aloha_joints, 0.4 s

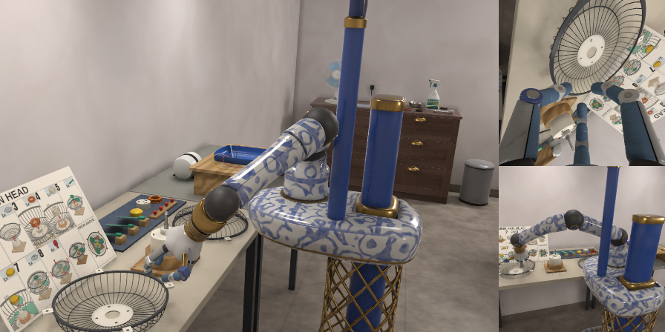R joints -109 66 -48 75 4 49 82, 297 547 114, 63 -6 -77, 77 0 63, 34, tips 0 -25 146, 21 12 146, -21 12 146. Torso joints 574. Base. Camera -200 1497 682, 28 -92 -28, -95 -30 4
[-1.894, 1.145, -0.841, 1.312, 0.076, 0.850, 1.433, 0.24, 0.000, -0.025, 0.146, 0.021, 0.012, 0.146, -0.021, 0.012, 0.146, 0.574, 0.000, 0.000, 0.000]

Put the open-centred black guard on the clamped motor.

[-1.871, 1.128, -0.702, 1.273, 0.062, 0.790, 1.439, 0.24, 0.000, -0.025, 0.146, 0.022, 0.013, 0.146, -0.022, 0.012, 0.146, 0.574, 0.000, 0.000, 0.000]
